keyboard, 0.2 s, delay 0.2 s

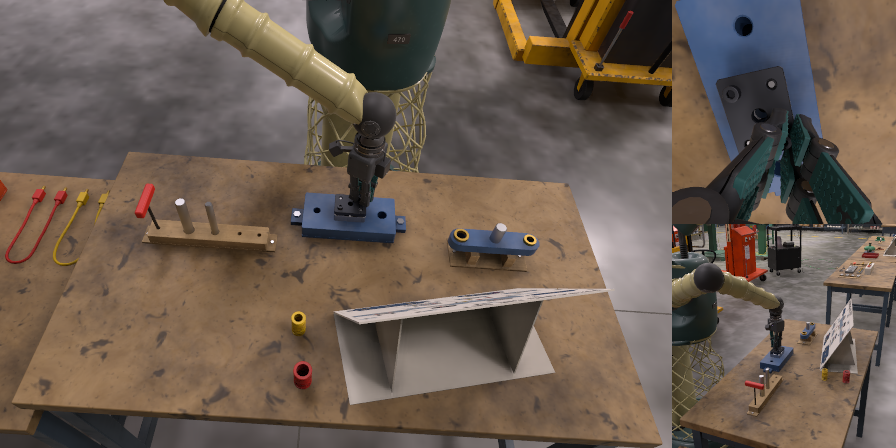R 105 796 706, 0 100 0, 53 0 85, 7. Camera 1744, 4 79 61, 100 -6 0

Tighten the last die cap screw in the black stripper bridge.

> e16 x7
